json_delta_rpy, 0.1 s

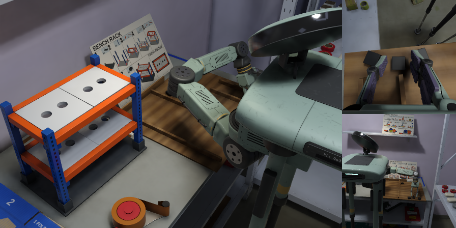R 371 -483 47, -53 6 -84, 12 99 0, 50. Base. Camera -35 839 1043, 42 -65 -63, -83 -56 2

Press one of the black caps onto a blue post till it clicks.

{"arm": {"position": {"x": -0.2, "y": 0.2, "z": -2.8}}}
